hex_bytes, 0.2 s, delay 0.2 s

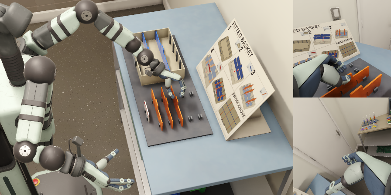R -89 1067 658, 81 26 53, 44 34 -83, 81, tips 13 -10 103, 18 89 104, 3 90 105, -11 90 102. L 95 1334 1159, 17 79 -59, -98 12 -13, 19, tips 13 -24 104, 18 -55 106, 3 -55 105, -11 -56 102. Base. Camera 1432, -2 76 65, 100 2 0

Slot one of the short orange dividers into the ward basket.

8008028048008008000008008008008008008008008008008008008007E48048577FE7F37EEE458007ED800800827801800823800800822801800800800
